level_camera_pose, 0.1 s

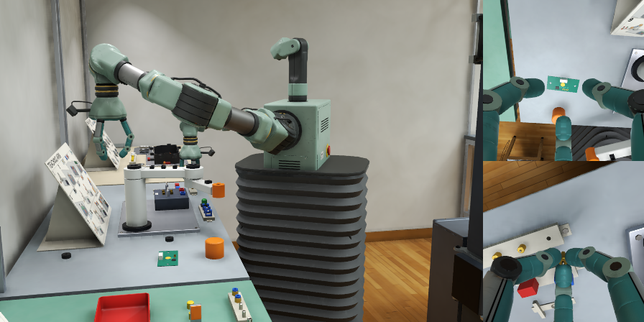R -215 466 2113, 0 100 0, -62 0 -78, 6, tips 0 -11 147, 9 5 146, -9 5 147. L -351 224 1347, 0 100 0, -70 0 71, 45, tips 0 30 147, 26 -15 146, -26 -15 146. Base. Camera 522, 0 18 98, 100 1 0
R446616778500600500438500422006t500500500i500500500m500500500 L412556587500600500430500571045t500500500i500500500m500500500 B500500500

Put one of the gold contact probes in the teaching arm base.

R443611763500600500491500400000t500506497i493495496m507496496
